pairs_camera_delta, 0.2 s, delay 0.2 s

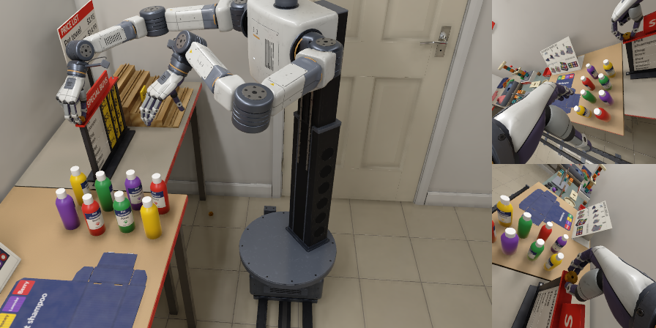R -562 -157 1532, 2 79 61, -30 59 -75, 20, tips 16 29 124, 24 64 125, 7 65 125, -10 43 56, -22 41 51. L -249 -154 1370, 2 79 61, 86 -33 40, 96, tips 15 12 123, 21 -106 124, 4 -106 125, -13 -107 122, -28 -104 102. Base. Camera 1855, -2 -79 -61

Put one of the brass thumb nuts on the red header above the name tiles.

R: position x=+1 y=+1 z=+0 rotation rx=+0.9 ry=+30.4 rz=+22.6 grip=-15 thumb thumb_x=+1 thumb_y=+9 thumb_z=-3 index index_x=-1 index_y=-4 index_z=-1 middle middle_x=+0 middle_y=-5 middle_z=-2 ring ring_x=+0 ring_y=+0 ring_z=+0 little little_x=+0 little_y=+0 little_z=+0 | L: position x=+0 y=+0 z=+0 | base forward=+0 left=+0 turn_left=+0.0
